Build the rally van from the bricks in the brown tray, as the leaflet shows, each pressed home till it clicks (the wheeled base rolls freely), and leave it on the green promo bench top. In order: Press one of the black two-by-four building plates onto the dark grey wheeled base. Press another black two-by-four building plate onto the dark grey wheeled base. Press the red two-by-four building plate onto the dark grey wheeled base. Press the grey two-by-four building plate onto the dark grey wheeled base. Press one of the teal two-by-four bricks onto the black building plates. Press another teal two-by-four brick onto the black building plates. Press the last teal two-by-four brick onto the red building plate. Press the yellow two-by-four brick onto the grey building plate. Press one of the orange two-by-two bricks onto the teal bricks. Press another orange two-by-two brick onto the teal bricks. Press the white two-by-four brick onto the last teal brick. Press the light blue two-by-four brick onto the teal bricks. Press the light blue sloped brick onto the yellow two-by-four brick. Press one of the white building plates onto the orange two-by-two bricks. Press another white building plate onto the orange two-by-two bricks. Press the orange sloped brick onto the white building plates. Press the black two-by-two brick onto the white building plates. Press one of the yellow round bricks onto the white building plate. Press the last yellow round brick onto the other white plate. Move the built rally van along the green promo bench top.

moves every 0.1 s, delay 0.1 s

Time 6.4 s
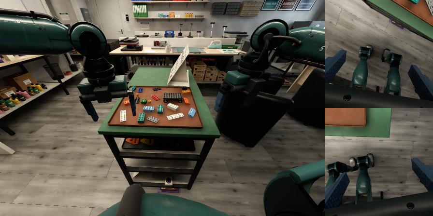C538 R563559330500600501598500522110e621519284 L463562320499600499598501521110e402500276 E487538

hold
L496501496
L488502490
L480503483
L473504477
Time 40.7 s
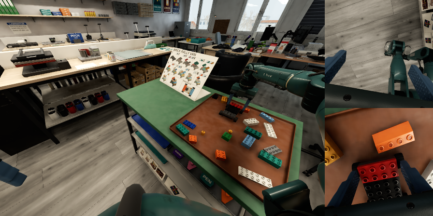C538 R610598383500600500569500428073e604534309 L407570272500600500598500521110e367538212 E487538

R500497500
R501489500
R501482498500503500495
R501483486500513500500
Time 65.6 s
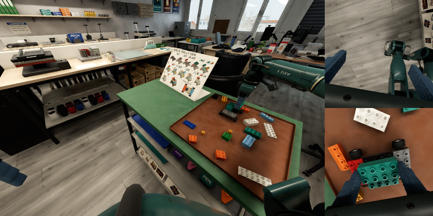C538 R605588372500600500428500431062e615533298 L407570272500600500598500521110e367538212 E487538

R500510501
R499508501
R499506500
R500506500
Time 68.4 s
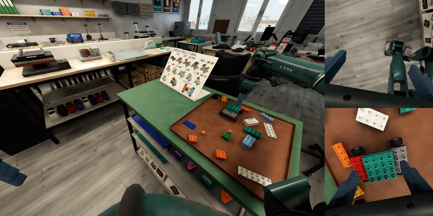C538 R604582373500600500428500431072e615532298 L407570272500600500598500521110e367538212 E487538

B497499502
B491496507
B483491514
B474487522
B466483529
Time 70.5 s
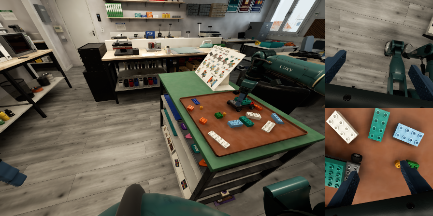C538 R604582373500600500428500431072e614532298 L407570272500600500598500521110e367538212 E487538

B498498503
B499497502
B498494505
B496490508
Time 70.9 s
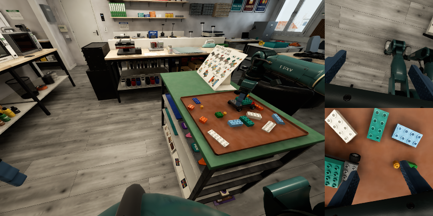C538 R605582373500600500428500431072e615532298 L408570272500600500598500521110e367538212 E487538

B494486510
B493483513
B492480515
B491477517
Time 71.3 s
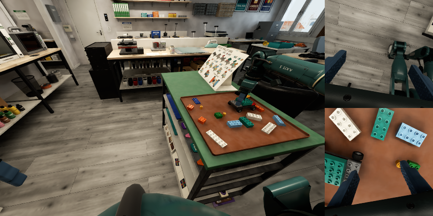C538 R604582373500600500428500431072e615532298 L407570272500600500598500521110e367538212 E487538

B491474519
B490472522
B489470523
B488468525
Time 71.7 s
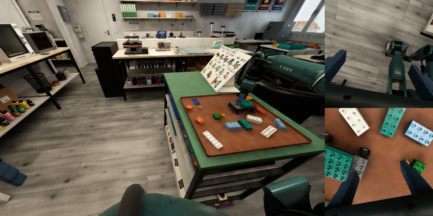C538 R604582373500600500428500431072e615532298 L407570272500600500598500521110e367538212 E487538

B488466526
B487464527
B486463528
B486462529
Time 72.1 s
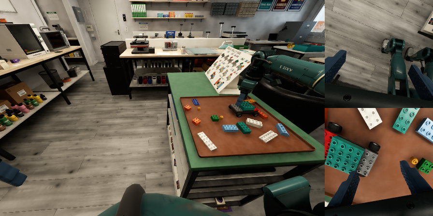C538 R604582373500600500428500431072e615532298 L407570272500600500598500521110e367538212 E487538

B486461530
B486460530
B486460530
B486460530
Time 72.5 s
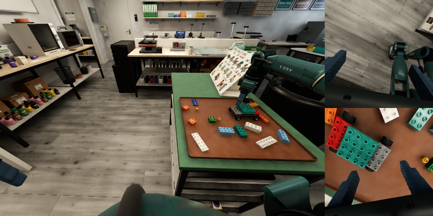C538 R604582373500600500428500431072e615532298 L407570272500600500598500521110e367538212 E487538

B486461530
B486462529
B486463528
B487464528
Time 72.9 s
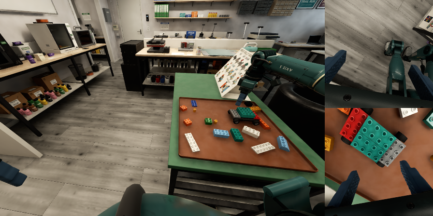C538 R604582373500600500428500431072e615532298 L407570272500600500598500521110e367538212 E487538

B488466526
B488467525
B489469523
B490471522
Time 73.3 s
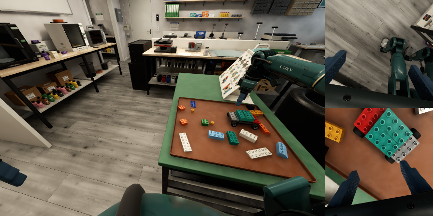C538 R604582373500600500428500431072e615532298 L407570272500600500598500521110e367538212 E487538

B491474520
B491477518
B492480515
B493484512
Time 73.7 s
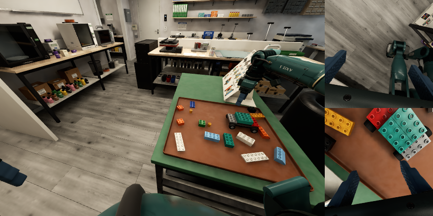C538 R604582373500600500428500431072e614532298 L407570272500600500598500521110e367538212 E487538

B495487510
B496489508
B497492506
hold
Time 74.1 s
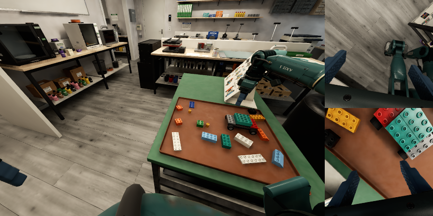C538 R604582373500600500428500431072e615532298 L407570272500600500598500521110e367538212 E487538

hold
hold
hold
hold
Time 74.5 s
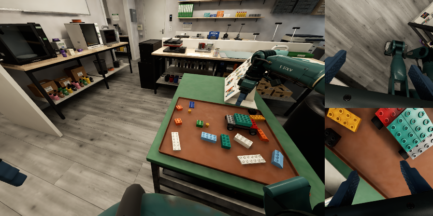C538 R604582373500600500428500431072e615532298 L408570272500600500598500521110e367538212 E487538

hold
hold
E491500
E467499
E435498
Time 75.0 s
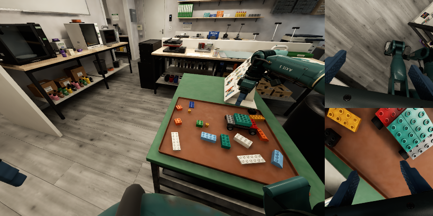C538 R603582373500600500428500431072e614532299 L407570272500600500598500522110e367538211 E487538

E408497
E398497
E409497
E439498
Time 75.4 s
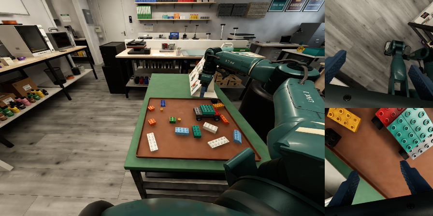C538 R552583399500600500454500411072e586532332 L399570239500600500585500552110e381538169 E468538

hold
hold
hold
hold
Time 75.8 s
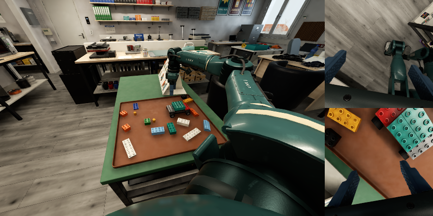C537 R516583406500600500474500404072e563532347 L400571218500600500573500569110e396538146 E456537

hold
hold
R499501491500498500500
R499502481500495500500
R499502469500492500500
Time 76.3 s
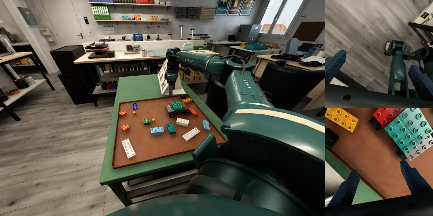C537 R515583403500600500476500403072e564532347 L400571217500600500572500569110e396538145 E456537

R497503459500490500500
R497504452499488500500
R497505447499487500500
R497505445499487500500
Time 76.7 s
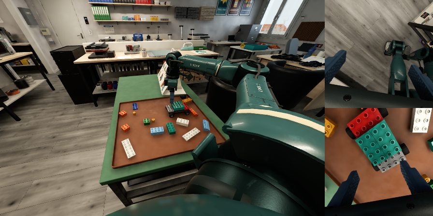C537 R514584385500600501492501400072e575534343 L400571217500600500572500569110e396538145 E456537

R497505444499487500500
R497505445499486500500
R497506447499486500500
R497511454498489500500
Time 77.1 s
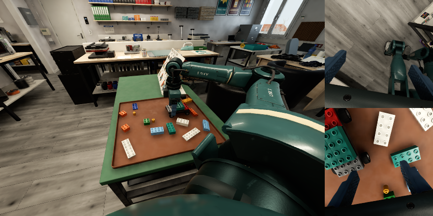C537 R513586362500600501512501401072e583537338 L400571217500600500572500569110e396538145 E456537

R498516463498491500500
R499519480499495500500
R500518493
R500511499
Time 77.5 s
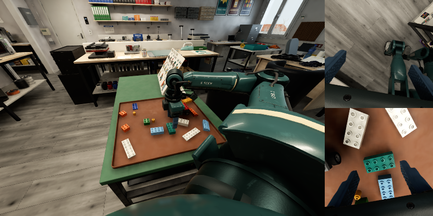C537 R512593349500600501523501403072e586539335 L400571217500600500572500569110e396538145 E456537

hold
hold
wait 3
R499500501
hold
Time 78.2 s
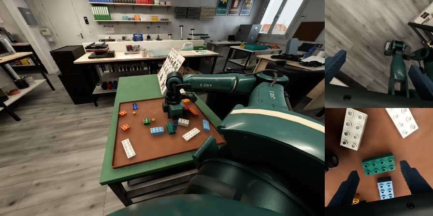C537 R512595349500600500523500403072e586539335 L400571217500600500572500569110e396538145 E456537

hold
hold
R499505499
R498511499500499500500
R498516499
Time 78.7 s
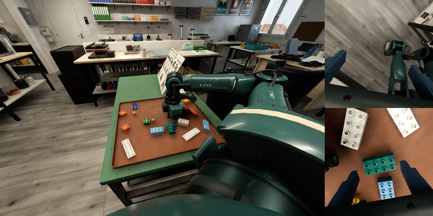C537 R512596349500600500523500403072e586539336 L400571217500600500572500569110e396538145 E456537

R499518499
R499516500
R500512500
R500507500
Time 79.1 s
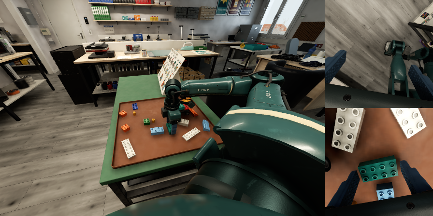C537 R511603349500600500524500403072e585540337 L400571217500600500572500569110e396538145 E456537

hold
hold
R500499500500500500460
R500499500500500500460
R500500500500500500460
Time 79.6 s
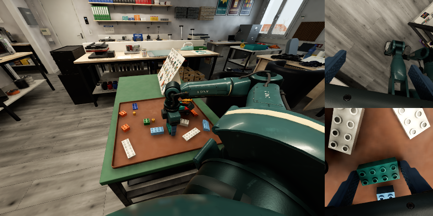C537 R511605349500600500524500403072e585540337 L400571217500600500572500569110e396538145 E456537

hold
hold
hold
R500500500500500500460
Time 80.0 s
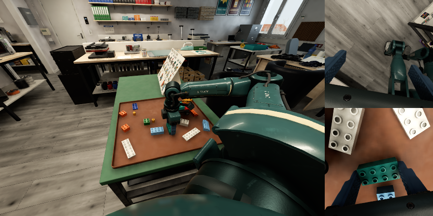C537 R511605349500600500524500403063e585540337 L400571217500600500572500569110e396538145 E456537

R500500500500500500490
R500500500500500500490
R500500500500500500490
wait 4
R500491500
R500480501
R502469504
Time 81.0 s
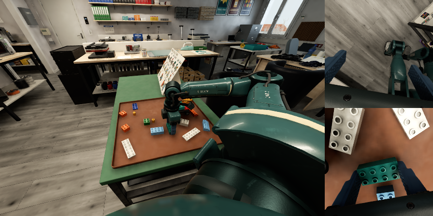C537 R511603349500600500524500403062e585540336 L400571217500600500572500569110e396538145 E456537

R506463510
R514468525
R521477539
R525484546
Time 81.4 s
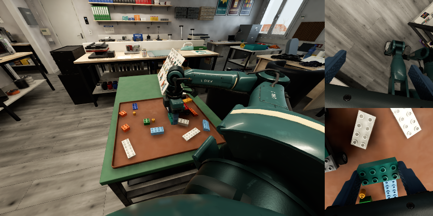C537 R514589354500600500524500403062e587539335 L400571218500600500572500569110e396538145 E456537

R527488548500499500500
R527489548
R527490547
R524496542
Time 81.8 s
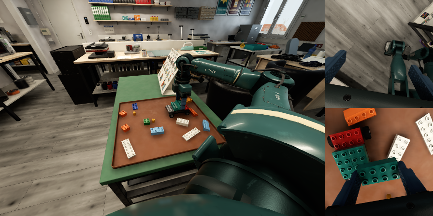C537 R526583374500600499524499403062e588539334 L400571217500600500572500569110e396538145 E456537

R519504534
R511512520
R504517507
R500512501
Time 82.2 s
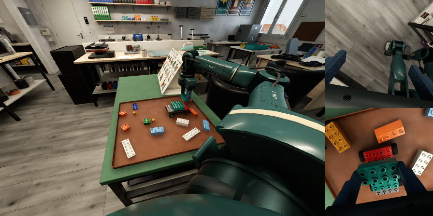C537 R534584388500600499524499403062e586539335 L400571217500600500572500569110e396538145 E456537

hold
hold
hold
R504504499501499499500
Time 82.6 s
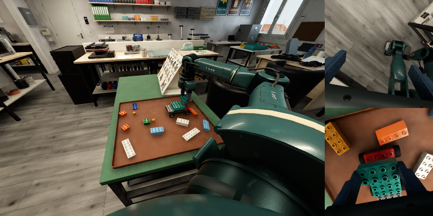C537 R534587389500600500524500403062e586539335 L400571217500600500572500569110e396538145 E456537

R507507498
R505510498
R501512500
R499511500
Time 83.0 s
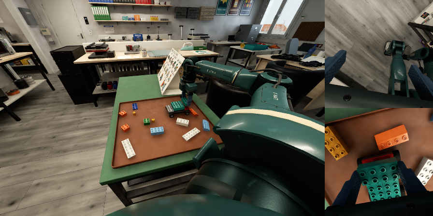C537 R535590388501600501525500403062e588540334 L400571217500600500572500569110e396538145 E456537

R498508500
R498505500
R499505500
R500508499
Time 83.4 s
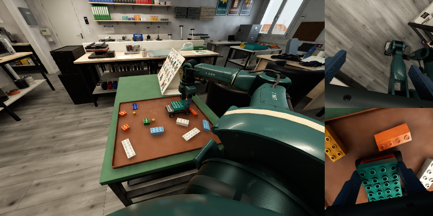C537 R535594388501600501525500403062e588540334 L400571217500600500572500569110e396538145 E456537

R500510499
R501514500499500499500
R502517500
R502516500
